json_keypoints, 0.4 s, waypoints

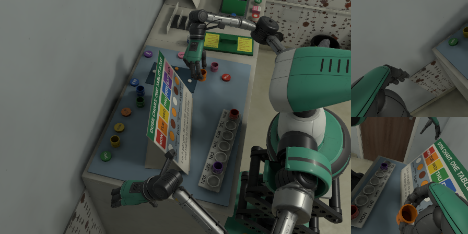R 448 -207 215, -32 6 -95, 20 98 0, 30, tips 16 25 124, 23 70 125, 6 71 125, -10 43 56, -22 42 51. L 532 380 212, 0 0 -100, -100 0 0, 96, tips 15 12 123, 21 -106 124, 4 -106 125, -13 -107 122, -28 -104 102. Base. Camera 335 755 1172, 13 -59 -79, -97 -25 2
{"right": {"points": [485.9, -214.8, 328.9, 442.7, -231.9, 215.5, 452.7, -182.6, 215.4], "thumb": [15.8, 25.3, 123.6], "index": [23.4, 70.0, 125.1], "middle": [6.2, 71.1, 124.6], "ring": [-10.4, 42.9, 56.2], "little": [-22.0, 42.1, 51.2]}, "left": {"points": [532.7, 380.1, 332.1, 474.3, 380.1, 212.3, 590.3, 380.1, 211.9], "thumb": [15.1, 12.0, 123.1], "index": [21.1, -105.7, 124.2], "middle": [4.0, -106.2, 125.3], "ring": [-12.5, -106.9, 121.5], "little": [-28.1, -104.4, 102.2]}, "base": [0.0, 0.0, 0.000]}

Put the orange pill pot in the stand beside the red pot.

{"right": {"points": [408.7, -154.4, 329.4, 375.1, -181.3, 215.9, 366.1, -146.3, 216.0], "thumb": [17.2, 43.0, 118.5], "index": [22.1, 60.0, 122.9], "middle": [6.1, 62.4, 121.8], "ring": [-10.7, 42.4, 55.7], "little": [-21.3, 41.3, 52.0]}, "left": {"points": [532.5, 380.1, 332.3, 474.1, 380.0, 212.5, 590.1, 380.1, 212.1]}}
